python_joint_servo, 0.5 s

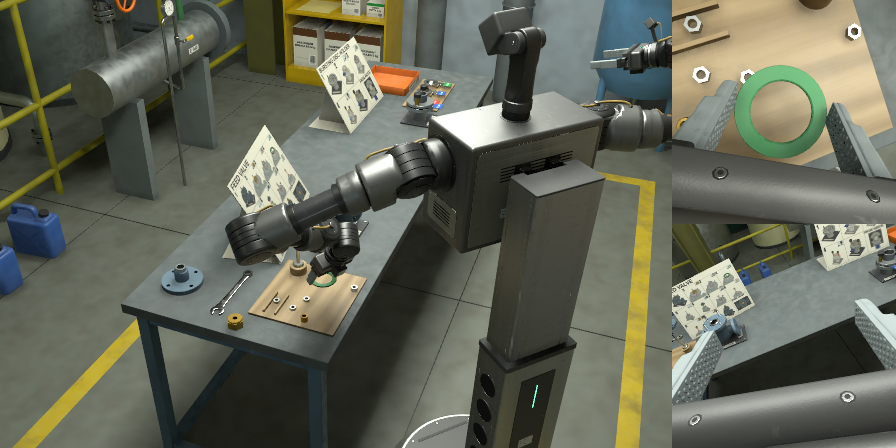R joints 91 125 -63 123 -35 38 -82, 333 -520 1394, 82 49 -29, 50 -87 -4, 110. L joints 34 67 -86 134 -21 -71 -62, 348 347 904, 51 9 -86, 20 -98 2, 74. Torso joints 870. Base. Camera -1101 979 2118, 76 -35 -55, -42 -91 0
right.servo_j([1.585, 2.178, -1.091, 2.144, -0.605, 0.662, -1.432])
right.gripper.move(0.110)
left.servo_j([0.589, 1.176, -1.499, 2.346, -0.368, -1.242, -1.079])
left.gripper.move(0.074)
torso.move(0.870)
base.move(0.000, 0.000, 0.000)

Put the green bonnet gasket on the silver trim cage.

right.servo_j([1.584, 2.177, -1.092, 2.143, -0.605, 0.664, -1.433])
left.servo_j([1.196, 0.930, -1.944, 2.358, -1.254, -1.160, 0.072])
left.gripper.move(0.064)
